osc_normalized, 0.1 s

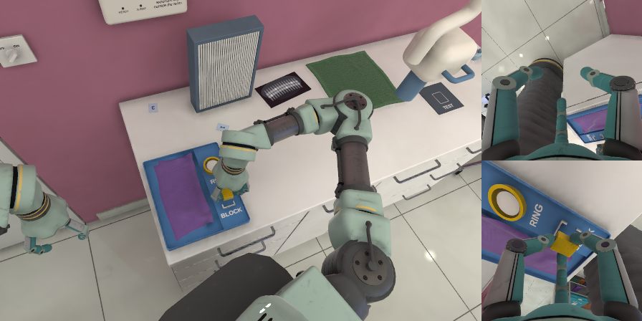R 392 -209 68, 6 3 -100, -95 31 -4, 29, tips 0 -21 146, 21 12 146, -20 11 146. L 514 186 110, 0 4 -100, 97 -24 -1, 68, tips 0 42 146, 36 -21 147, -37 -21 147. Base. Camera 123 50 854, 35 -38 -85, -62 -78 10

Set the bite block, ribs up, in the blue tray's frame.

[-0.003, 0.001, -0.003, 0.003, 0.002, 0.008, 0.79, 0.000, 0.000, 0.000, 0.000, 0.000, 0.000, 0.000, 0.000, 0.000, 0.000, 0.000, 0.000, 0.000, 0.000, 0.000, 0.04, 0.000, 0.000, 0.000, 0.000, 0.000, 0.000, 0.000, 0.000, 0.000, 0.000, 0.000, 0.000]
